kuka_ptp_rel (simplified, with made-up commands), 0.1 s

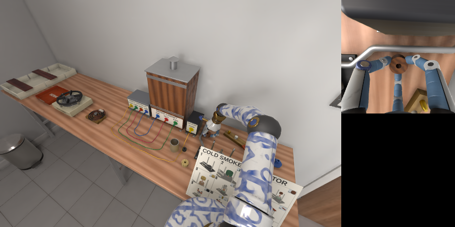R joints 28 67 34 69 -29 47 58, 662 -61 831, 11 15 -98, 61 -79 -5, 35, tips 0 -25 146, 22 13 146, -22 13 146. Torso joints 580. Base. Camera 23 156 1610, 73 4 -69, 6 -100 0

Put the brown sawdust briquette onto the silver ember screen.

PTP_REL {A1 0.42, A2 -2.96, A3 -0.26, A4 2.45, A5 0.60, A6 0.03, A7 1.37}
GRIP(20.3)
